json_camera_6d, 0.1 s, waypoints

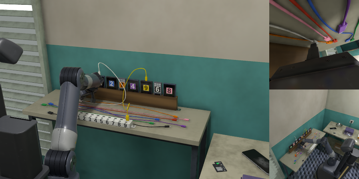R -317 50 1901, -47 46 75, -73 28 -62, 0. Base. Camera 1639, -2 -92 -38
{"arm": {"position": [-0.317, 0.050, 1.901], "rotation": [0.499, 0.842, -0.204, -0.729, 0.280, -0.625], "gripper": 0.000}, "base": [0.000, 0.000, 0.000]}

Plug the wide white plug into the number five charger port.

{"arm": {"position": [-0.317, 0.050, 1.900], "rotation": [0.501, 0.840, -0.207, -0.728, 0.281, -0.626], "gripper": 0.000}, "base": [0.000, 0.000, 0.001]}
